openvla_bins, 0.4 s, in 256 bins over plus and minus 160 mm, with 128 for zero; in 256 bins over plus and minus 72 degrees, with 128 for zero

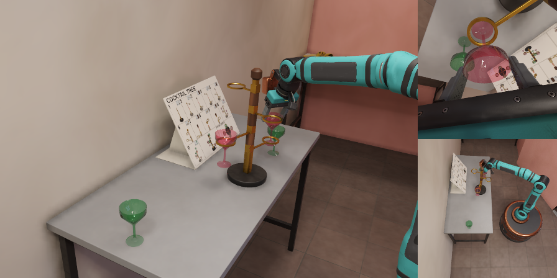R 245 -85 1395, -21 67 71, -91 14 -40, 73. Camera 707, 4 -91 -42

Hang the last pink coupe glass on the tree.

126 163 145 128 128 128 162
